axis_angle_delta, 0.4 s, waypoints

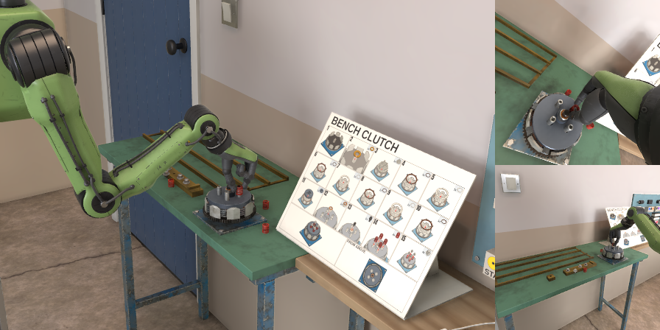R 528 -127 93, 2 2 -100, 100 7 2, 6, tips 15 33 125, 16 62 126, 7 45 63, -10 42 56. Base. Camera -138 -1597 844, 39 83 -40, 91 -42 1

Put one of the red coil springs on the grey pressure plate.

position: 0.0 0.0 0.0; rotation: 0.83 -0.18 0.52 0.1; gripper: 1.1; thumb: 0.0 -0.4 0.0; index: 0.0 0.2 0.0; middle: 0.0 0.0 0.3; ring: 0.0 -0.1 0.3
base: 0.0 0.0 0.0
